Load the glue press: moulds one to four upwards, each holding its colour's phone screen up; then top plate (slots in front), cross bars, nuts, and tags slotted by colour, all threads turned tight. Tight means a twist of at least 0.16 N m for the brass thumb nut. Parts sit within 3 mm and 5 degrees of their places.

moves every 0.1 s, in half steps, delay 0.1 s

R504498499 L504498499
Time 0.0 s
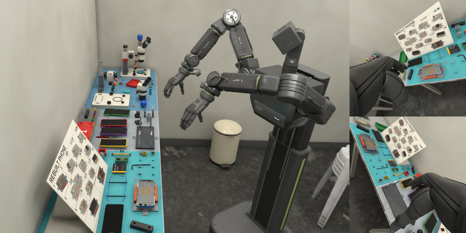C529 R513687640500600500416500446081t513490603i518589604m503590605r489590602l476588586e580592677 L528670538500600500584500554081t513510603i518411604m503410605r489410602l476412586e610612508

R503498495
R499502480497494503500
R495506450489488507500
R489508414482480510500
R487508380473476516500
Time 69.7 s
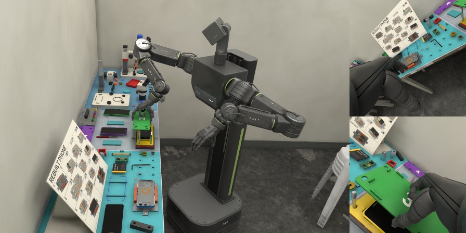C529 R471725634501598482402497480054t513496604i517529561m504596605r490593601l484528552e461648705 L545706548500600500594500533081t513510603i518411604m503410605r489410602l476412586e641674555

hold
hold
hold
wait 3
R503500503
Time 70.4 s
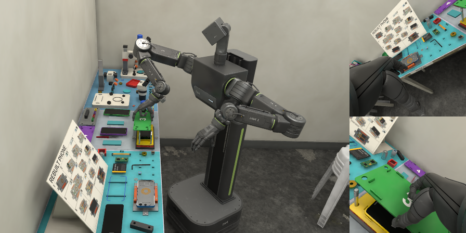C529 R472725634501598483402498480054t513496604i517529561m504596605r490593601l484528552e461648705 L545706548500600500594500533081t513510603i518411604m503410605r489410602l476412586e641674555

R507502505498498502500
R512502506
R514502507497498503500
R514502507496498501500
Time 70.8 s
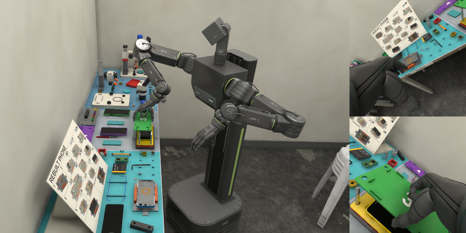C529 R473726634501598482402497479054t513496604i517529561m504596605r490593601l484528552e461648704 L545706548500600500594500533081t513510603i518411604m503410605r489410602l476412586e641674555

R514504507496498501500
R514504507496496501500
R512506506
R507508505
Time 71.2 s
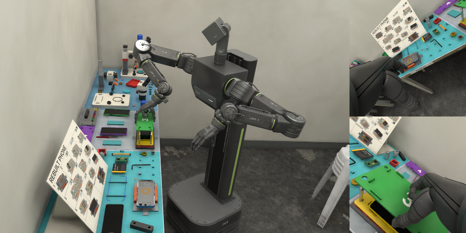C529 R476727635500598480403496477054t513496604i517529561m504596605r490593601l484528552e461650704 L545706548500600500594500533081t513510603i518411604m503410605r489410602l476412586e641674555

R505510505
R503512503500500502500
R503512503
R500512502
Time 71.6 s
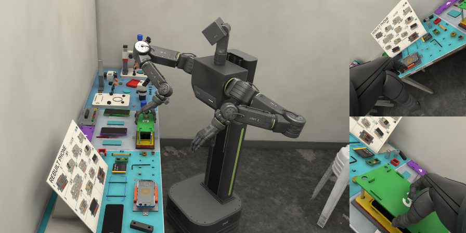C529 R476729636500598479403495477054t513496604i517529561m504596605r490593601l484528552e460651704 L545706548500600500594500533081t513510603i518411604m503410605r489410602l476412586e641674555

R500512502
R500512502
R500512502e499504494
R500512502e499504494
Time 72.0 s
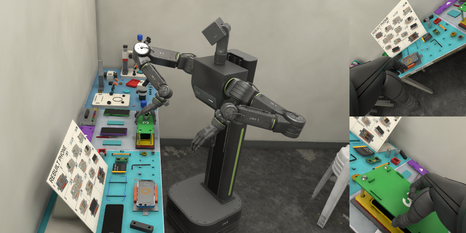C529 R476732635499598480403495477054t513496604i517529561m504596605r490593601l484528552e460653703 L545706548500600500594500533081t513510603i518411604m503410605r489410602l476412586e641674555

R501508504e499500496
hold
hold
R502498502
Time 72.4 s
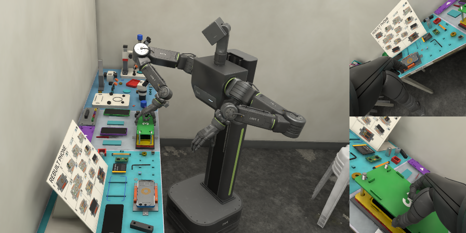C529 R476733636500598479403495477054t513496604i517529561m504596605r490593601l484528552e460654702 L545706548500600500594500533081t513510603i518411604m503410605r489410602l476412586e641674555

hold
hold
R500502502
R500506502
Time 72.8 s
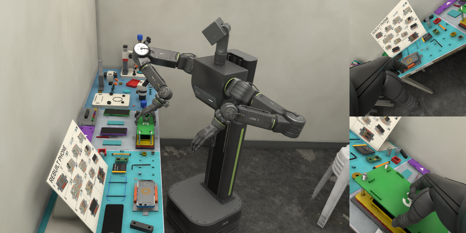C529 R476733636499598480403495477054t513496604i517529561m504596605r490593601l484528552e460654702 L545706548500600500594500533081t513510603i518411604m503410605r489410602l476412586e641674555

R502510502
R502512502
R500510502
R500506502
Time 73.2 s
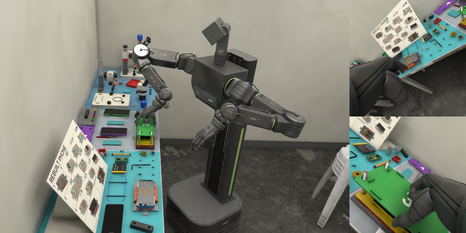C529 R477735635499598480403495477054t513496604i517529561m504596605r490593601l484528552e460655701 L545706548500600500594500533081t513510603i518411604m503410605r489410602l476412586e641674555

hold
hold
hold
R500518502
R500536502
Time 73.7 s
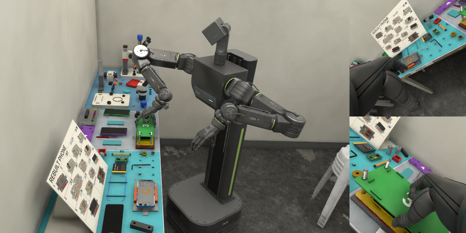C529 R477736635499598479403495477054t513496604i517529561m504596605r490593601l484528552e460656701 L545706548500600500594500533081t513510603i518411604m503410605r489410602l476412586e641674555

R500548502e500536482
R500544502e500528482
R502536502
R502526502
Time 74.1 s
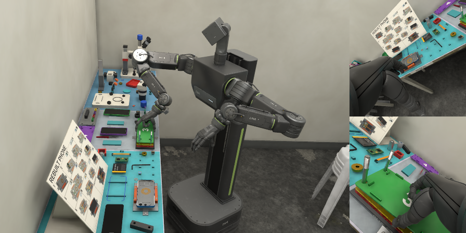C529 R477744635499598480403495477054t512496604i517529561m503596605r490593600l484528552e459661698 L545706548500600500594500533081t513510603i518411604m503410605r489410602l476412586e641674555

R500514502
hold
hold
hold
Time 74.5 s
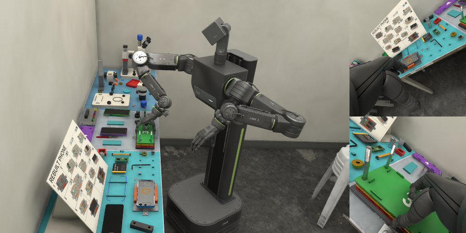C529 R477747635499598480403495477054t512496604i517529561m503596605r490593600l484528552e459664697 L545706548500600500594500533081t513510603i518411604m503410605r489410602l476412586e641674555

Rt497498500m500505499r499507497
Rt497503501m500507498
Rt496503501m500508497r499507497
R500500502t497503501m500504498r499506497
Rm500499500r500502499
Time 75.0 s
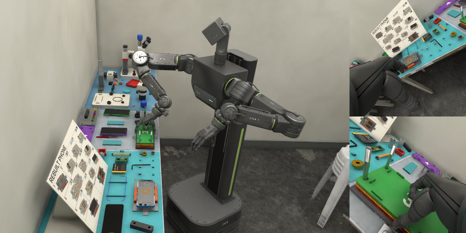C529 R477747635499598479403495477057t510495604i517529561m503601604r489599598l484528552e459664697 L545706548500600500594500533081t513510603i518411604m503410605r489410602l476412586e641674555

Rt499502501m500497501
Rt499500500
Rt499496499m500498501
Rt499492497
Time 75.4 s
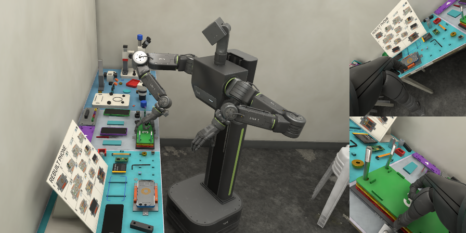C529 R477747635499598480403495477059t509494604i517529561m503601603r489602597l484528552e459664697 L545706548500600500594500533081t513510603i518411604m503410605r489410602l476412586e641674555

Rt500490496
Rt500496499
Rt499503501m500501500r500499501
Rt499507503
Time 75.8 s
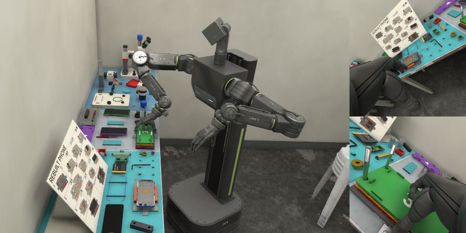C529 R476747635499598480403495477067t508486601i517529561m503600604r489602597l484528552e459664697 L545706548500600500594500533081t513510603i518411604m503410605r489410602l476412586e641674555

R500494502
R500472502
R500442502r499500500
R497408507500496500500e504432538
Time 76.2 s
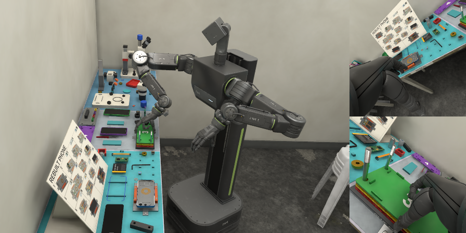C529 R476746635499598479403495477060t508493604i517529561m503601604r489601598l484528552e459663698 L545706548500600500594500533081t513510603i518411604m503410605r489410602l476412586e641674555

R490388519500490500500e511414567
R466404549500472498500e521438647
R442436581502452498500e542494724
R423470605501434496500e578554763
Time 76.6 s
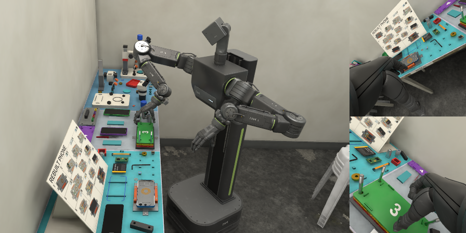C529 R474729638501598480405495471060t508493604i517529561m503601604r488601598l484528552e461650710 L545706548500600500594500533081t513510603i518411604m503410605r489410602l476412586e641674555

R417488615501428496500e606582743
R417496613500428498500e614584685 Le498502498
R419498606498432500500e600568625
R422498602498434500500
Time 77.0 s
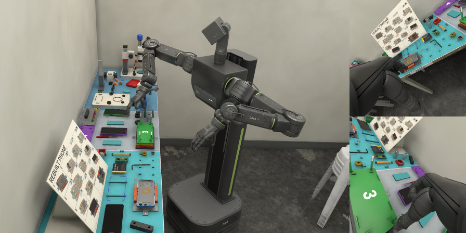C529 R461725658512598484424499435060t508493604i517529561m503601604r488601598l484528552e477661752 L545705549500600500594500533081t513510603i518411604m503410605r489410602l476412586e641673555

R422498602500434500500
R421498604502430500500
R418498609502426500500
R418498611502424498500
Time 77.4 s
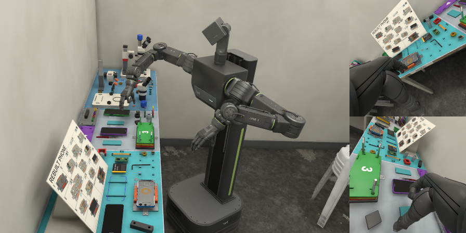C529 R447725676518598490456499410060t508493604i517529561m503601604r488601598l484528552e488668763 L545706548500600500594500533081t513510603i518411604m503410605r489410602l476412586e641674555

R418500611502424500500
R426520601502428500500
R437552586502438500500
R454574562504454499500
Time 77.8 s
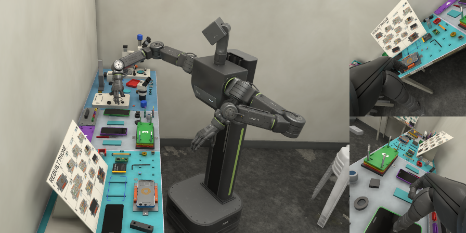C529 R432726697521598499499499400060t508493604i517529561m503601604r488601598l484528552e481665757 L545706549500600500594500533081t513510603i518411604m503410605r489410602l476412586e641674555

R475578534504474501500
R493560514
R503534503502494502500
hold
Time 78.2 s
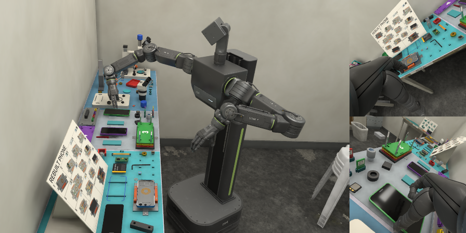C529 R425739705521598504519500402060t508493604i517529561m503601604r488601598l484528552e473667747 L544706549500600500594500533081t513510603i518411604m503410605r489410602l476412586e641674555

hold
hold
hold
hold
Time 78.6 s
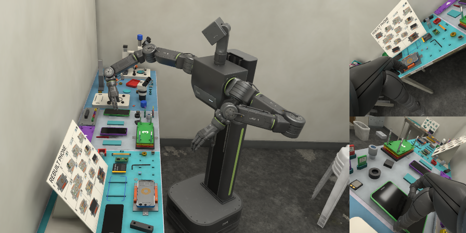C529 R426740705520598505520501402060t508493604i517529561m503601604r488601598l484528552e473667747 L545706549500600500594500533081t513510603i518411604m503410605r489410602l476412586e641674555

R504498499
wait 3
R502518498500502500500
R502538498500504500500e496524491
R502550498500506500500e493532489
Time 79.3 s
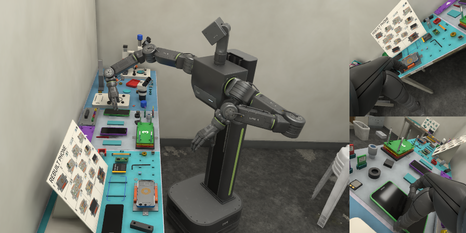C529 R426742705521598505520501402060t508493604i517529561m503601604r488601598l484528552e472667746 L545706549500600500594500533081t513510603i518411604m503410605r489410602l476412586e641674555

R502548498
R502542500
R504534499
R502520500
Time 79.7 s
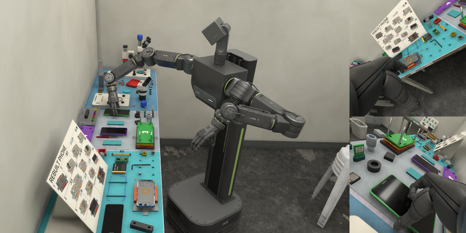C529 R426751704521598504518501402060t508493604i517529561m503601604r488601598l484528552e471672744 L545706549500600500594500533081t513510603i518411604m503410605r489410602l476412586e641674555

R502508500
hold
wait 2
Rt501506501m500492503r501492503
Rt501507501
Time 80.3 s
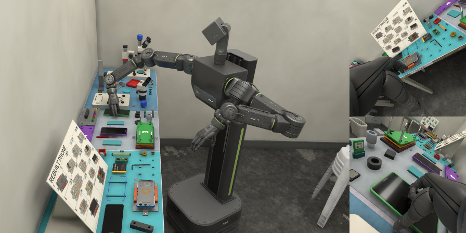C529 R426753704521598504517501402060t508493604i517529561m503601604r488601598l484528552e471674744 L545706549500600500594500533081t513510603i518411604m503410605r489410602l476412586e641674555

Rt501507501m500492503r501492503
Rt502507500m500493501r501492502
Rt502507500r500492502
Rt501507499m500496500r500493502
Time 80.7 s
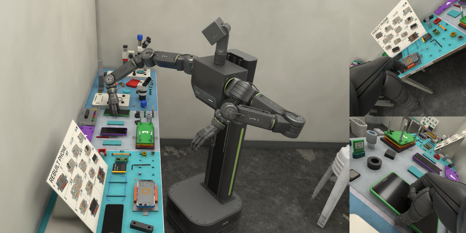C529 R426753704521598504518501402045t509502605i517529561m503591607r489590602l484528552e471674744 L545706549500600500594500533081t513510603i518411604m503410605r489410602l476412586e641674555

Rt502509499m500494501r500493501
Rt502512499m500492501r501492502
Rt503517499
Rt501518499
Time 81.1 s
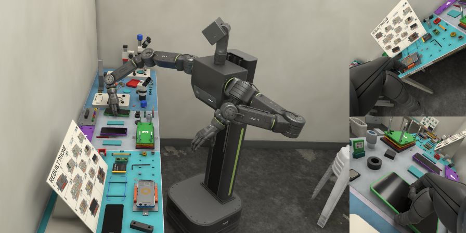C529 R426753704521598504518501402044t512504604i517529561m503590607r489587602l484528552e471674744 L545706549500600500594500533081t513510603i518411604m503410605r489410602l476412586e641674555

hold
Rt498516499
hold
R502494500
R502472500
R502440500
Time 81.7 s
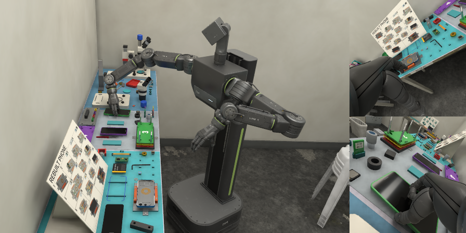C529 R426752704521598504518501402043t513505604i517529561m503590607r489587603l484528552e471674744 L545706549500600500594500533081t513510603i518411604m503410605r489410602l476412586e641674555

R507402494500504500500
R513376487500510500500
R527368467500522500500
R541378448500534498500
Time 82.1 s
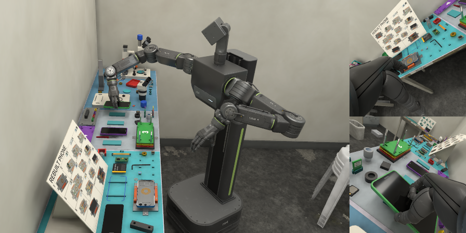C529 R427735703521598504514501401043t513505604i517529561m503591607r489587603l484528552e475669750 L545706549500600500594500533081t513510603i518411604m503410605r489410602l476412586e641674555

R559402425500548498500
R571426408500560498500
R583454395500568500500
R588476390500574500500
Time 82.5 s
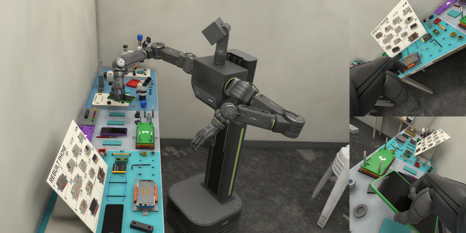C529 R435720691521598500489502401043t513505604i517529561m503591607r489587603l484528552e484666760 L545706549500600500594500533081t513510603i518411604m503410605r489410602l476412586e641674555

R591490387498574500500
R593496385496574499500
R594498382496574499500e456486461
R594498382496574499500e428474426 Le500494498
